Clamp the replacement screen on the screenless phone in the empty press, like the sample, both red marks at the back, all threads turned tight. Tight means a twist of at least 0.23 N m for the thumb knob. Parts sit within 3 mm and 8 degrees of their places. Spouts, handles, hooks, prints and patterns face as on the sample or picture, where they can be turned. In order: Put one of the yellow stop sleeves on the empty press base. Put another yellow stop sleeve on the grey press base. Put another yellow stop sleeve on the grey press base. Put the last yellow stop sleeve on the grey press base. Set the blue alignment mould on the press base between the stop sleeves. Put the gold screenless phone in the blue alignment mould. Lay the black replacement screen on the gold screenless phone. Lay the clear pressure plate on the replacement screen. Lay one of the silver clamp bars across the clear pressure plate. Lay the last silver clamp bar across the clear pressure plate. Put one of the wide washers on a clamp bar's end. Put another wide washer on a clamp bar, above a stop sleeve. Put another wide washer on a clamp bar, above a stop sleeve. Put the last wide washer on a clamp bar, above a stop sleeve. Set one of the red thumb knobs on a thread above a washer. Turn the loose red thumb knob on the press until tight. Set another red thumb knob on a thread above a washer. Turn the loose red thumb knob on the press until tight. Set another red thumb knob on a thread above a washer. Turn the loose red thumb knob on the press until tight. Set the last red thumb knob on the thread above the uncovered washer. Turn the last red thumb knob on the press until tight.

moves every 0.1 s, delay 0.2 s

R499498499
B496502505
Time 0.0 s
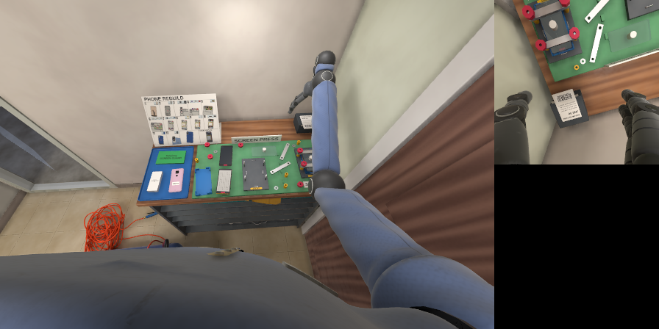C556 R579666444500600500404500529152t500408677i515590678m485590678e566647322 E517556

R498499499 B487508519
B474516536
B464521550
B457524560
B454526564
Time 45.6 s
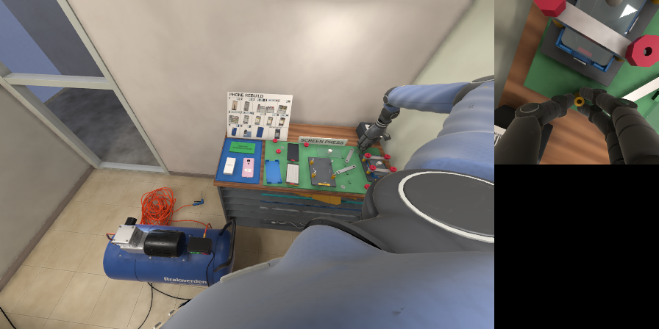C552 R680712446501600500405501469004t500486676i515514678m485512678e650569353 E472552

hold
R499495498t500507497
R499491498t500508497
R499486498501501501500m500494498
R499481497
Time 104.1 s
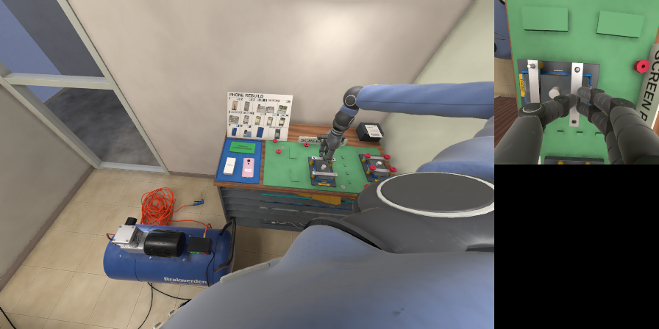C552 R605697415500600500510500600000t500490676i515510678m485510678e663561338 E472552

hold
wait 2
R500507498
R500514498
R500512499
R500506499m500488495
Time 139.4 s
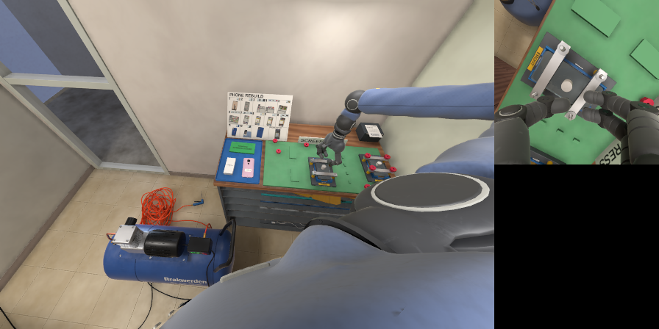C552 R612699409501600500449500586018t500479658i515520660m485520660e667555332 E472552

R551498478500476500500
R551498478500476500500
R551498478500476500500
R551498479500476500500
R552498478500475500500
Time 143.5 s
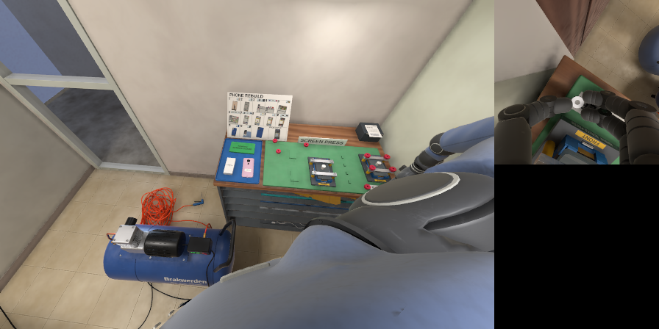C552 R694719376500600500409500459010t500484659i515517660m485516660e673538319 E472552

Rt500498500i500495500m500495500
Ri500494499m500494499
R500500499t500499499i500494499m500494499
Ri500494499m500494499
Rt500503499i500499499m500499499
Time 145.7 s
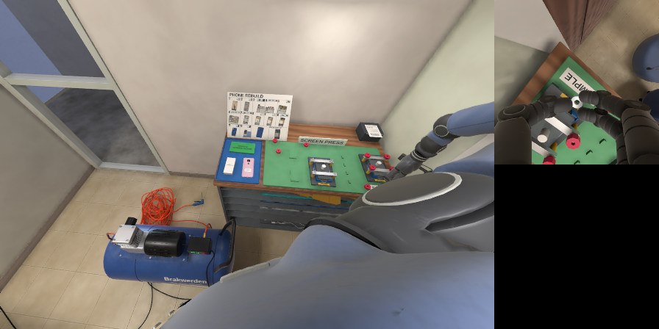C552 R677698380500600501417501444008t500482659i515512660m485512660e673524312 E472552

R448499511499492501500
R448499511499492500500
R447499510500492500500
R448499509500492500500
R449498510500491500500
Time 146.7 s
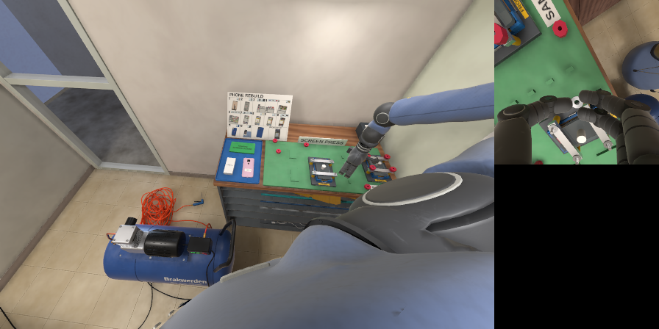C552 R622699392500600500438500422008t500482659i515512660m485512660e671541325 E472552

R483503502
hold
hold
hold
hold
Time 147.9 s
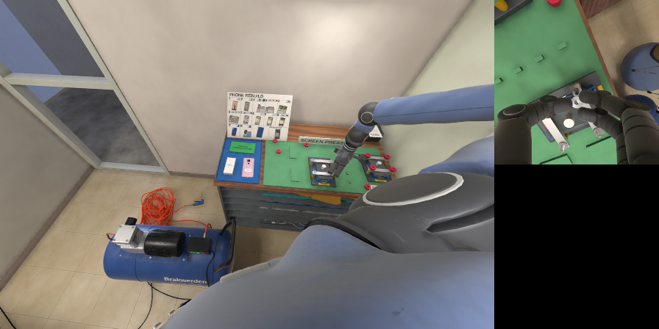C552 R615701393500600500441500419008t500482659i515512660m485512660e670546328 E472552

R500502499
R499502499
R499503498
R499503498
Rt500504498i500497499m500497499
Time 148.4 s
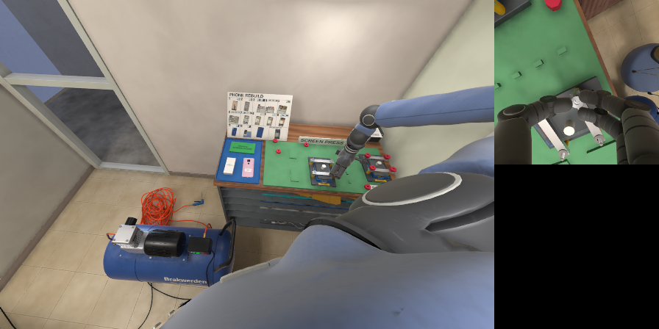C552 R616703392500600500441500419008t500482659i515512660m485512660e669547328 E472552

hold
hold
R500502499
R500505499
R499505498
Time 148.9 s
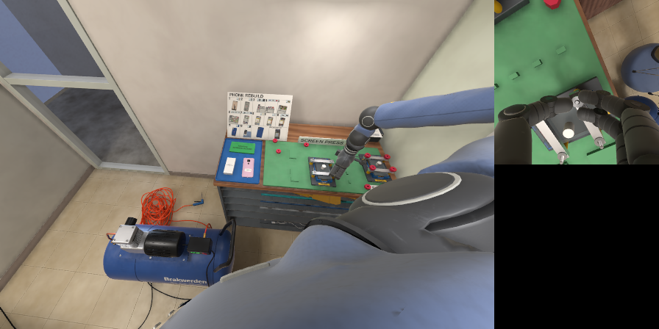C552 R616704392500600500441500419006t500483659i515512660m485511660e669548328 E472552

R499503498
Rt500502498i500500499m500500499
R499499499t500498499i500505500m500505500
Rt500496500i500508500m500509500
Rt500495500i500508500m500509500
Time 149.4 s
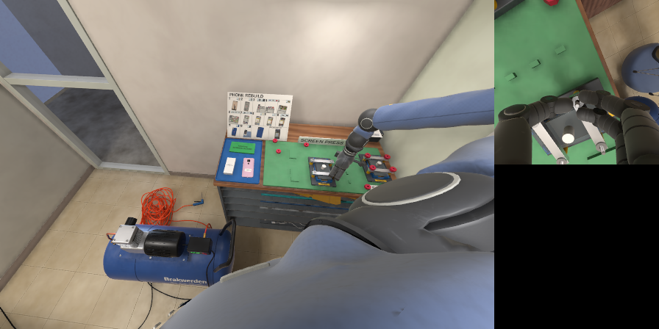C552 R616707392500600500441500419006t500483658i515512660m485511660e669549329 E472552

Rm500507500
Rt500499500i500502500m500503500
hold
Rm500499500
hold
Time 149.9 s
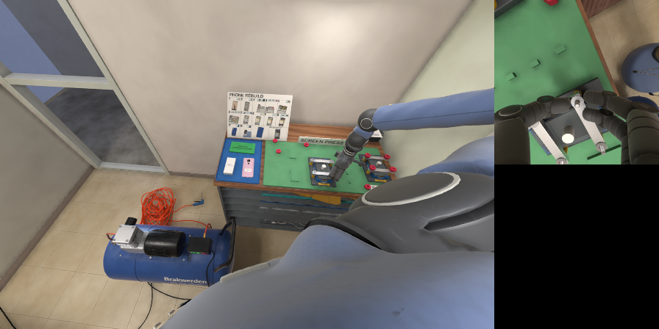C552 R616707392500600500441500419019t500479658i515520660m485520660e669549329 E472552

hold
R500493498500498500500t500493500i500507500m500507500
R501487498500496500500
R507483496500492500500t500494500
R514483494500487500500
R525485491501482500500e506482485
R532489488500478500500e506480484
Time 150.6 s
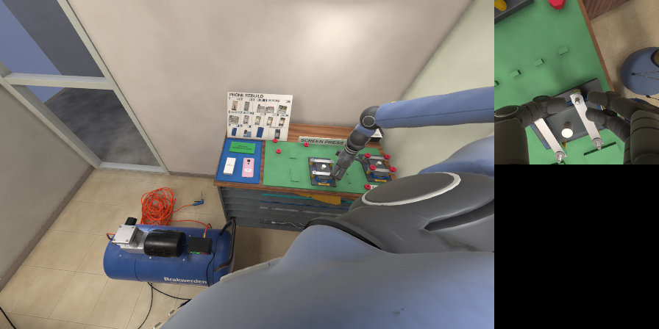C552 R618702391500600500449500414032t500472658i515527660m485527660e670543326 E472552

R540493485500474500500
R545497483500472500500
R548499483500470500500
R547500483500470500500
R546507483501470500500
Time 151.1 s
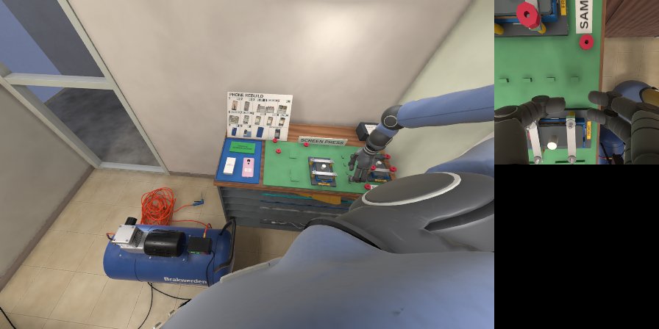C552 R638698385500600500492500400033t500471658i515527660m485527660e672530318 E472552

R541514485501471500500
R528520489500475500500
R514522494500481500500
R505514497501490499500
R501503498501497499500
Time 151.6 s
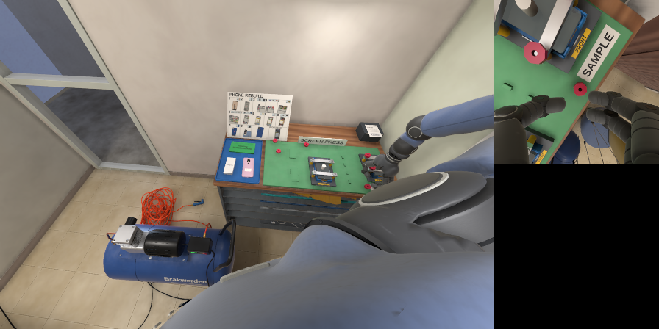C552 R658706379499600499542500409033t500471658i515527660m485527660e671528320 E472552

hold
R499498498
R499500499
R499507499
R499513499
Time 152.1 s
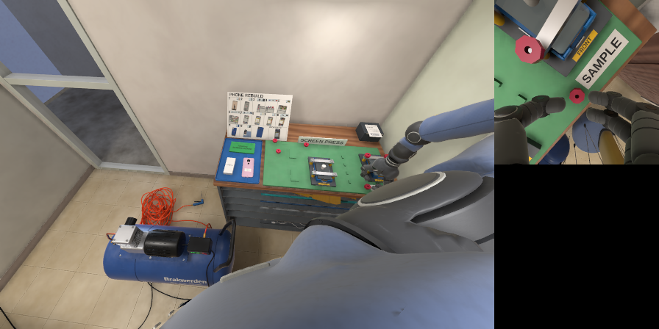C552 R659708378500600500547500412033t500471658i515527660m485527660e671529320 E472552

R500516499
R500514499
R499510498
R499505499
R500501499
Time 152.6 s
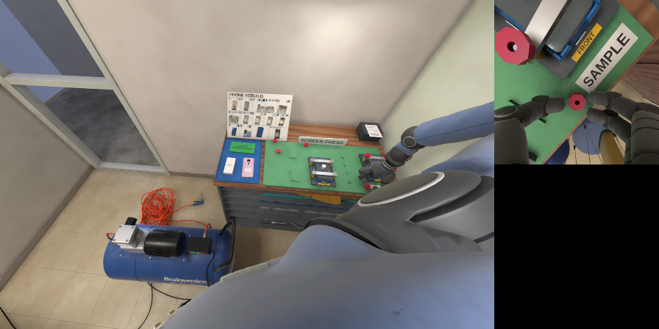C552 R659716378500600500547500412033t500471658i515527660m485527660e671535322 E472552

hold
Rt500506500i500496500m500496500
Ri500495500m500490500
Rt500505500i500495500m500495500
Rt500503500i500495500m500495500
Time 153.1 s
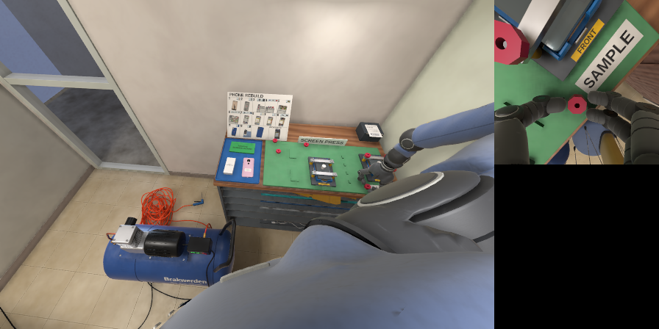C552 R659717378500600500547500412026t500475658i515524660m485523660e671535323 E472552

Rt500497500i500495500m500501500
Rt500498500i500500499m500499500
Rt500501499i500500499m500497499
Ri500500499
Rm500498499
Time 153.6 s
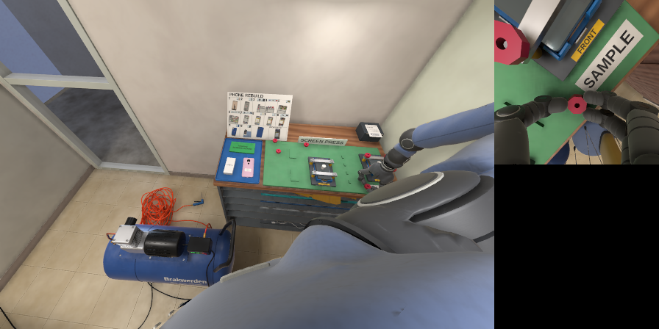C552 R659717378500600500547500412023t500475659i515520659m485521660e671535323 E472552

Rt500503499i500498500m500497499
hold
hold
R499494499500499500500t500503499i500498500m500496499
R499489499i500497499
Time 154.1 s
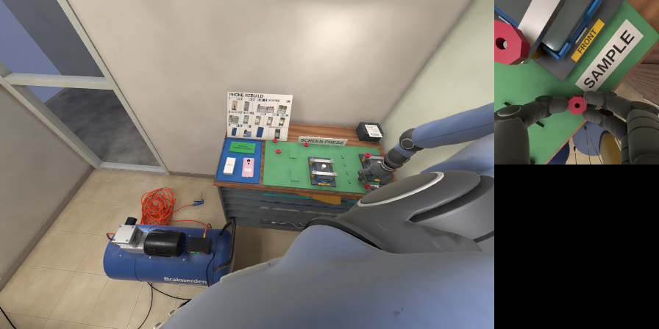C552 R659717378500600500547500412021t500476658i515520660m485520660e671535323 E472552

R499484499500498500500t500504499m500495499
R498480499500497500500t500505498e502493494
R494475500500496500500i500497499
R490472501500496500500m500496498
R483472502500495500500
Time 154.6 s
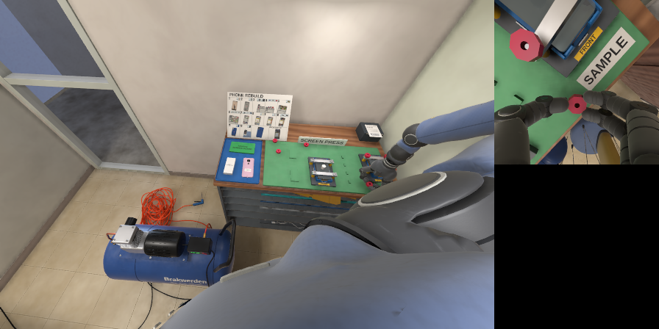C552 R658709378500600500551500414020t500477658i515519660m485519661e671530319 E472552

R475474504500494500500
R465481508500493500500
R457489509499492500500
R452495510499492500500i500496498m500495498
R450497511500492500500
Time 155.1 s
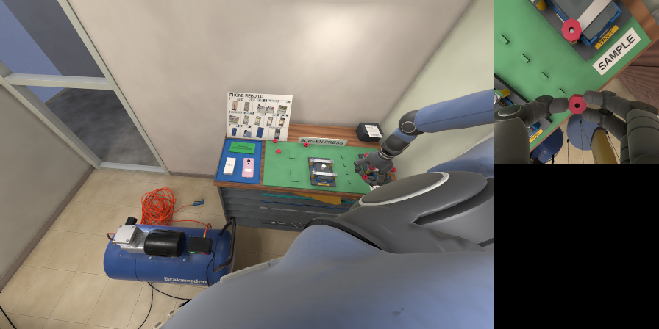C552 R643698382500600500561500421020t500477658i515519660m485519660e671526319 E472552

R450499511500492500500t500504499
R452500509500492501500
R459503507500493501500
R470504505500494500500
R483502502
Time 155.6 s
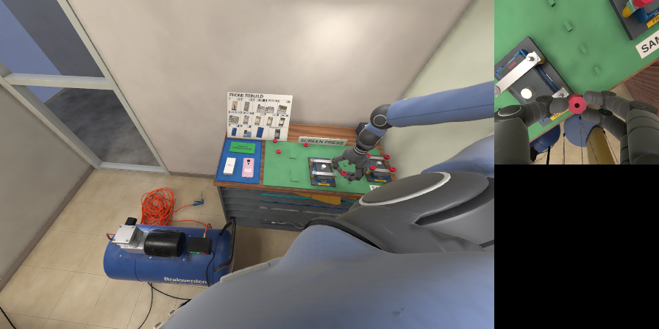C552 R618699388500600500572500431020t500476659i515519660m485519660e670539326 E472552

R494500500
hold
hold
R504499506
R508500512
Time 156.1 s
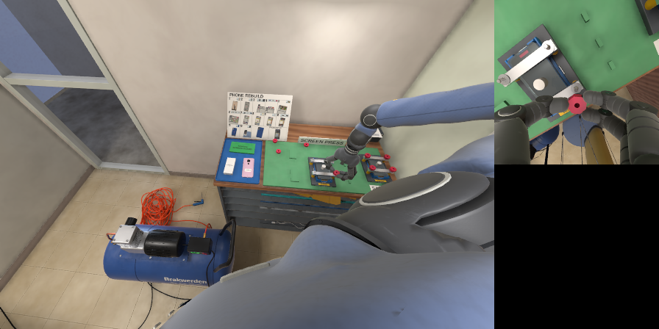C552 R614700388500600500574500433020t500476659i515519660m485519660e669542327 E472552

R506501509
R502502502
R499502499
R499502498
R499502498
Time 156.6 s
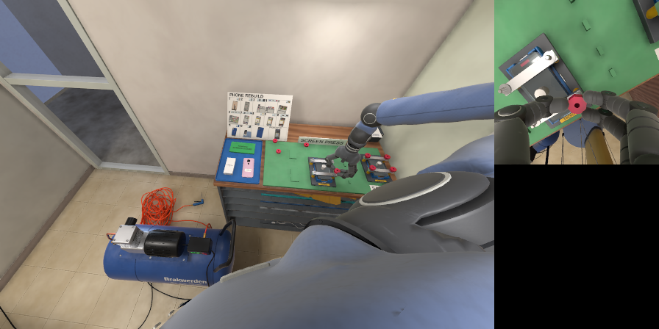C552 R616701392500600500574500433020t500476659i515519660m485519660e669544328 E472552

R500503498
R500501499
hold
hold
hold
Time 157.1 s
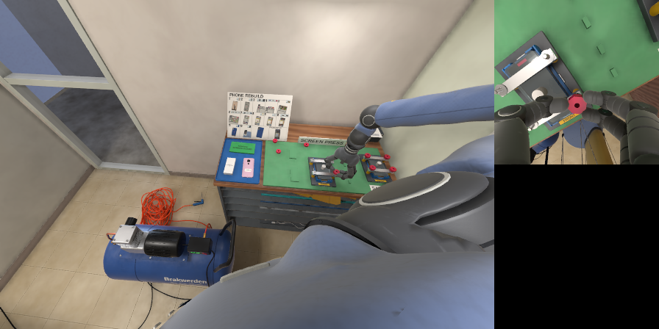C552 R616703392500600500574500433020t500476659i515519660m485519660e669545329 E472552

R499500499
R499502499
R500502499500505500500
R500500499500512500500
R500498499500527500500
R500498499500541500500m500496498
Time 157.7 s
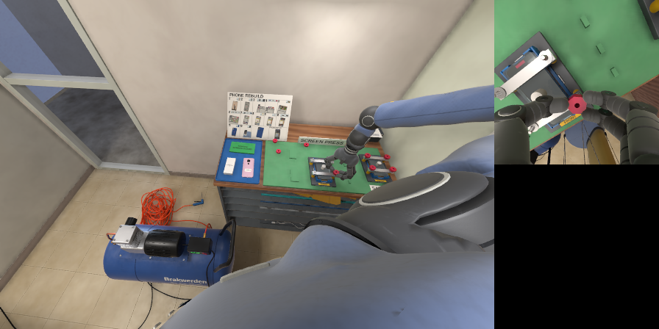C552 R616704392500600500568500427020t500476659i515519660m485519661e669546329 E472552

R500498499500548500500
R500498499500549500500t500505498i500496498m500495498
R501498499500549500500i500495497m500494497
R501498499500548500500t500506497
R501498499500548500500
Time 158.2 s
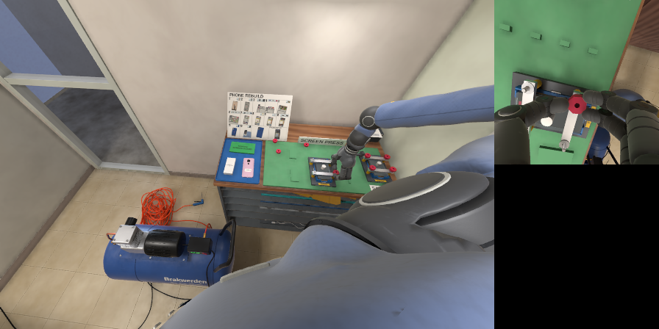C552 R617704392499600500490500400020t500477659i515519660m485519661e669546329 E472552

R501498499500549500500e500506500
R501498499500547500500t500505498
R501498499500537500500
R501498499500525500500t500504499i500496498m500496498
R501498499500513500500t500501500i500499500m500498500
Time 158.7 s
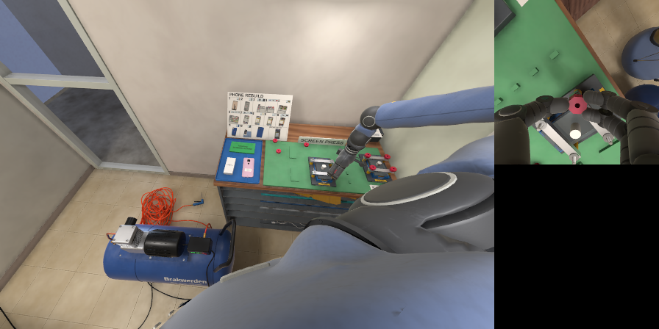C552 R617704392500600500420500440020t500477658i515519660m485519660e669546328 E472552

R501498499500506500500t500499500i500501500m500501500
R500498499500504500500t500497500i500502500m500502500
R500497499500503500500t500496499i500503499m500503499
R500493499t500496499i500504499m500503499
R499489498t500498500
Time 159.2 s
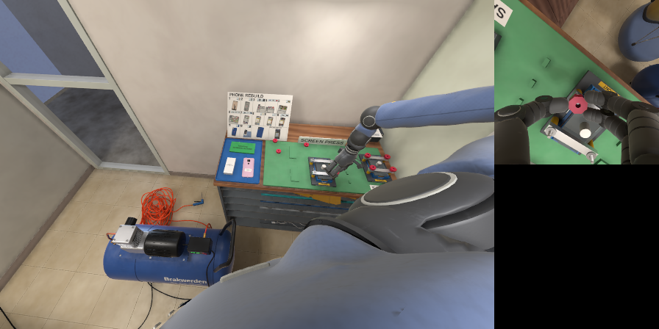C552 R617703392500600500412500453025t500475659i515522660m485523661e669546328 E472552

R497488497i500502500m500502500
R494490496i500501501
R490495494m500501500
R489499493
R493503495
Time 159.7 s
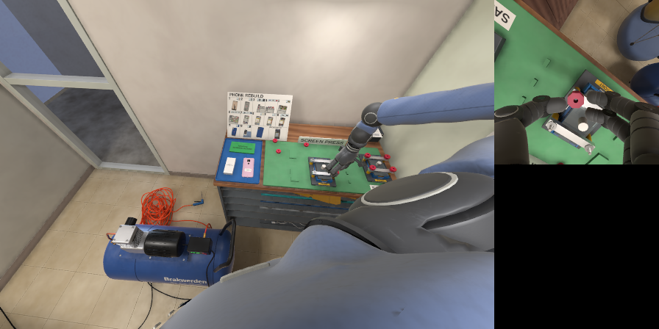C552 R615699391500600500412500453030t500472659i515525660m485525660e670544327 E472552

R497504498
hold
hold
hold
R499499497
R500501489t500501501
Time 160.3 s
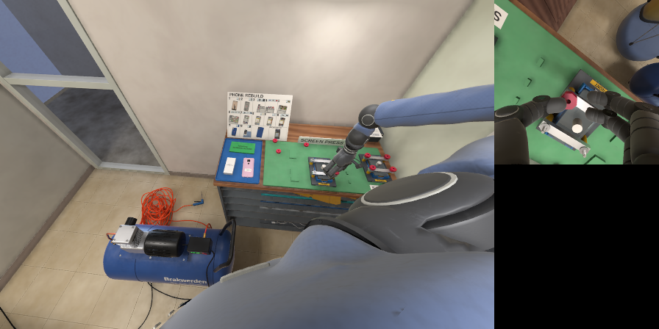C552 R613701390500600500412500453030t500473658i515525660m485525660e669545328 E472552

R499501483
R491502485
R483502493
R481502504
R487502514t500500501
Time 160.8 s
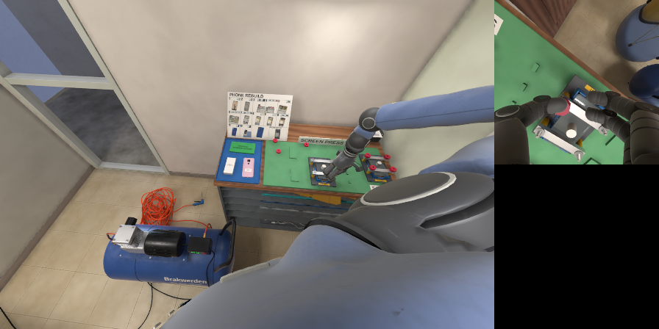C552 R610701386500600501412500453029t500473658i515525660m485525660e669545328 E472552

R499502518
R510502514t500498502
R517502503
R519501492500500500500t500495503
R512501482t500494504
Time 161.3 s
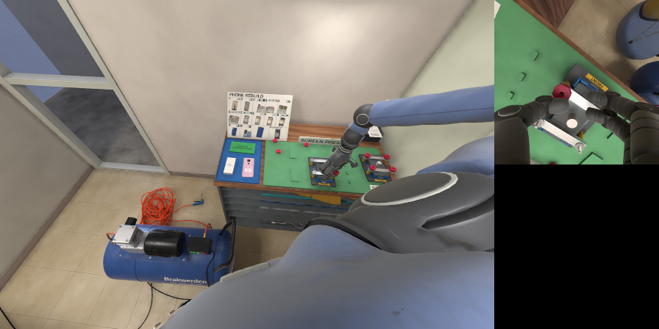C552 R611702392500600500412500453026t500477657i515525660m485525660e669548329 E472552

R501502479t500494504
R489502483t500495504
R481502491
R481503503t500498503
R487504513
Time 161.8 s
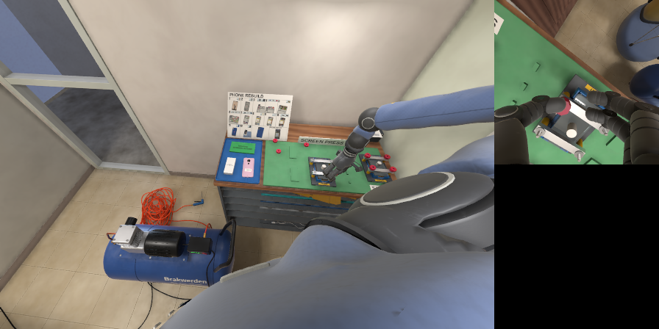C552 R610701386501600501412501453032t500470659i515525660m485525660e669545328 E472552

R499503517t500500503
R509502514t500500503
R517502505
R518502493t500496503
R511502483
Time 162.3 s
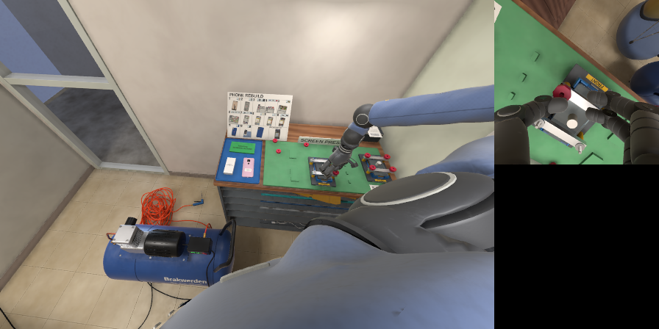C552 R611701392500600500411501454027t500476658i515525660m485525660e669548330 E472552

R501502478t500494503
R489502482
R482502491
R481503504
R487503513t500500502
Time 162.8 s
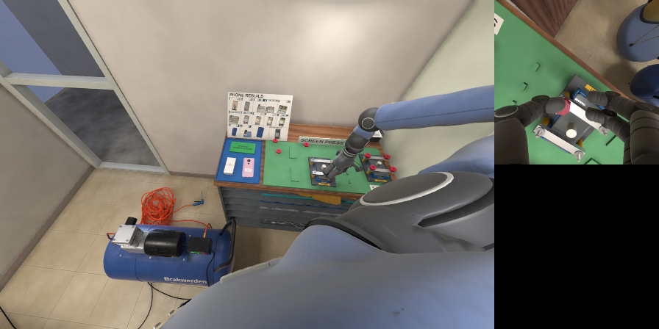C552 R610701386501600501412501453033t500470659i515525660m485525660e669545328 E472552

R499502517t500501502
R510502514
R517502504
R518502492
R511502482
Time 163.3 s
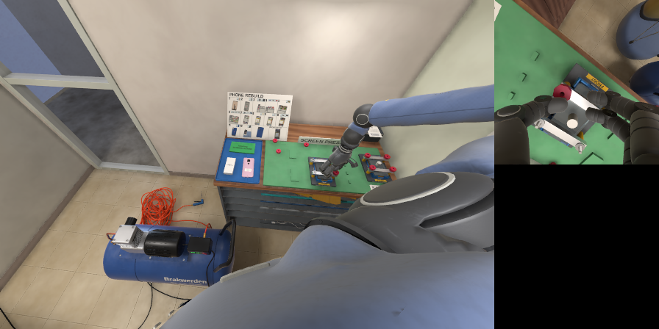C552 R611702392500600500411500453028t500475658i515525660m485526660e669548330 E472552

R501502478t500495504
R489502483t500496503
R481502492
R481503504
R487503513t500500502
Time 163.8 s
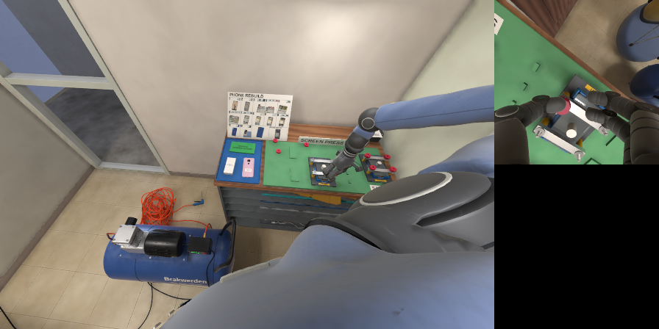C552 R610701386501600501412501453032t500470660i515525660m485525660e669545329 E472552

R499503517t500501502
R509502514
R517502504
R518502493t500497502
R511502482t500496503
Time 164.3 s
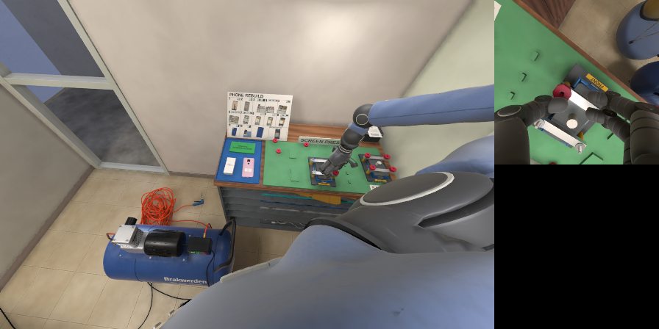C552 R611702392500600500411500453027t500475658i515525660m485526660e669548330 E472552

R501502478t500495503
R489502482
R481502491t500497502
R481503504
R488503513t500500501
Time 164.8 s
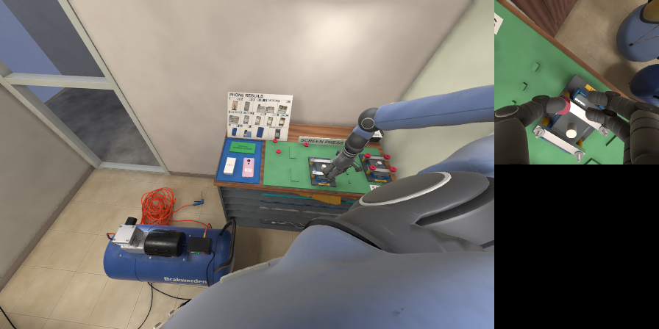C552 R610702386501600501412501453032t500470659i515525660m485526660e669545329 E472552

R499503517t500501501
R510502514
R517501504t500499503
R518501493
R511502482t500497503
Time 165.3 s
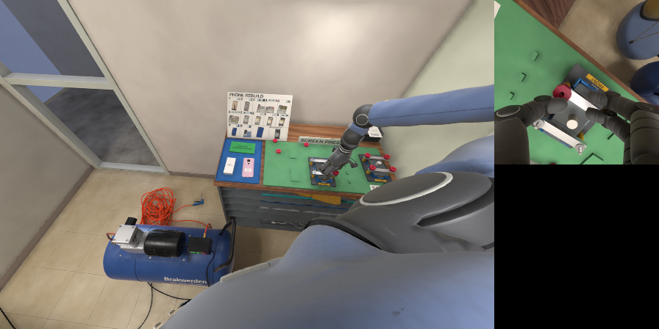C552 R611702392500600500411500453028t500475658i515525660m485526660e669548330 E472552

R500502478t500496503
R489502482t500496503
R481502492
R481503504
R487503513
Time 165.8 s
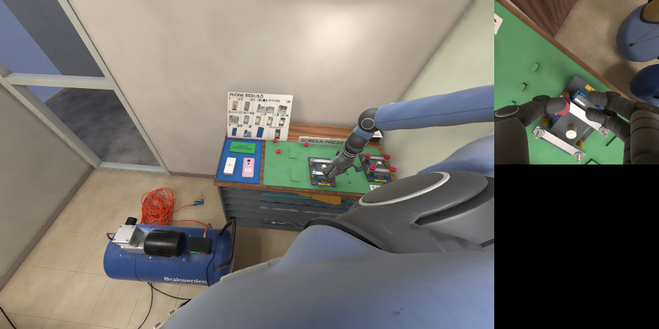C552 R610702386501600501412501453032t500471659i515525660m485526660e669545329 E472552

R499503517t500500502
R509502514
R515502503
R515502493
R510501491
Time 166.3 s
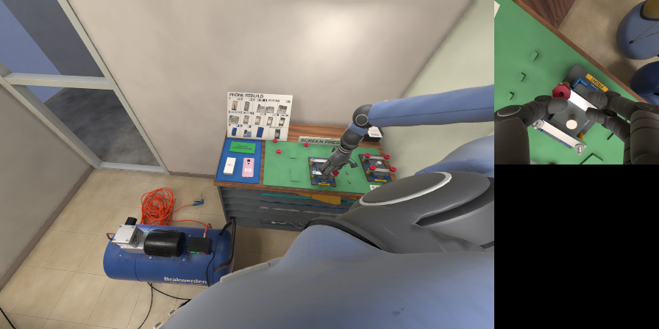C552 R611702392500600500411500453027t500475658i515525660m485526660e669548330 E472552

Rt500495503
R502502497t500495503
Rt500495503
R500498498500500500500t500494503
R502497497
R506496497
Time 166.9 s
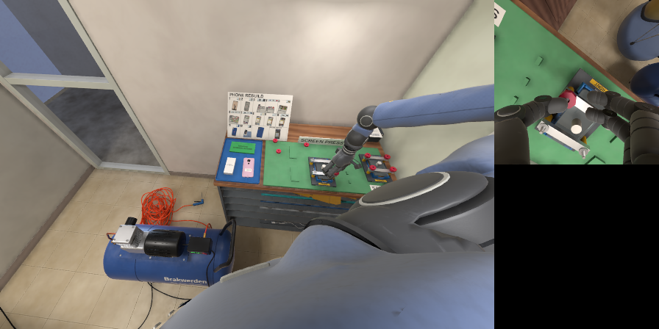C552 R613702391500600500412500453028t500474658i515525660m485526660e669545329 E472552

R509497499
R510498502t500499500i500501500
R508501503t500502498
R506505503t500503498
R502509501
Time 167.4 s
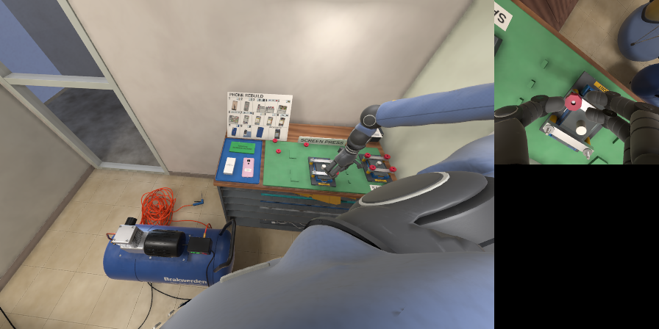C552 R617701391500600500412500453034t500469661i515525660m485526660e669543328 E472552

R500509499
R500505498500501500500m500501500
hold
hold
R499498498500503500500
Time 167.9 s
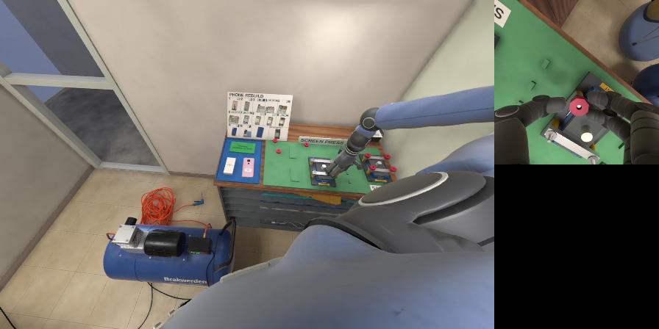C552 R618705392500600500411500454032t500472659i515526660m485526660e669546329 E472552

R499498498500505500500t500504500i500496500
R499498498500504500500t500508500i500493500
Rt500502499i500499499m500498499
R499499499t500501498i500500499m500497499
Rt500501498i500500499m500496499
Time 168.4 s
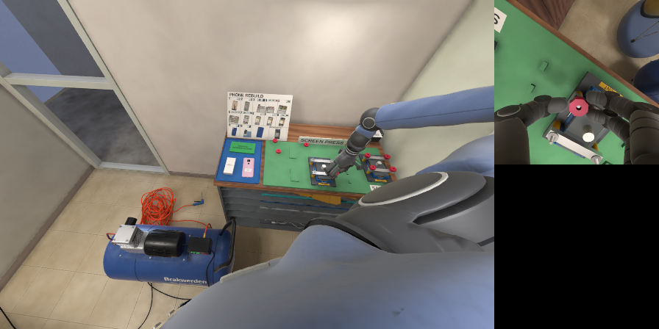C552 R617705391500600500409500459024t500477659i515522660m485526660e669546329 E472552

Rt500501499m500497499
Rt500499500i500500499
Rt500501500i500499500m500497500
Rt500501500
hold
R500498499i500499500m500497499
Rt500501500
hold
R500498499500503500500t500502500i500499500m500496499
R500498498500518500500t500503499i500498500m500495499
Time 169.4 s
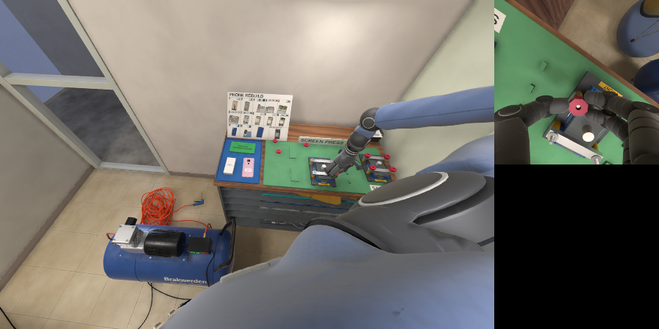C552 R617705392500600500409500459023t500477658i515521659m485524660e669546329 E472552

R500499498500535500500t500504498i500497499m500494498
R500499498500543500500t500504498
R500498498500544500500t500504498i500497499m500493497
R500498498500540500500t500505498i500496499m500492497
R500498499500535500500t500506497i500496498
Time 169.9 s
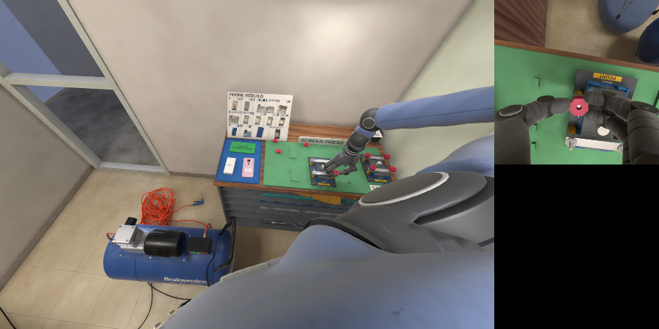C552 R617705391500600500401500516020t500479657i515520659m485524660e669546329 E472552

R500498499500532500500i500495498m500491496
R500498499500531500500t500507497i500494498m500490496
R501498499500531500500
R501498499500531500500
R501498499500524500500t500507497
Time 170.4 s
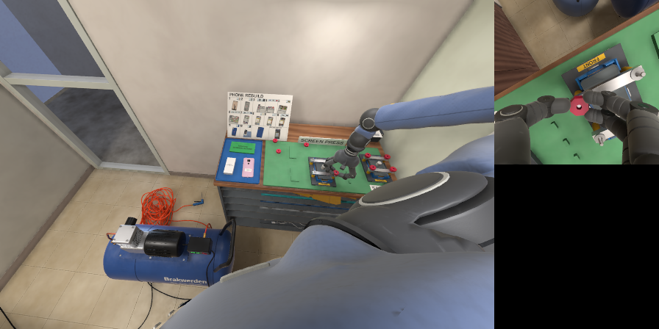C552 R617705391500600500428500569019t500480657i515519659m485523660e669546329 E472552

R502498499500516500500
R502498499500512500500
R500498499500496500500
hold
hold
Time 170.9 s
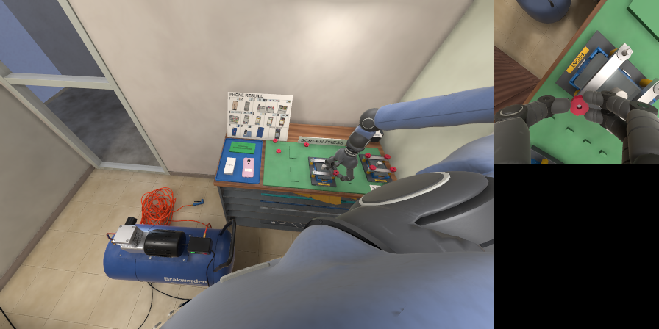C552 R617705391500600500446500584019t500479658i515519659m485523660e669546329 E472552

hold
hold
R500498499500506500500
R500498500500513500500
R500498500500515500500
R501498500501515500500
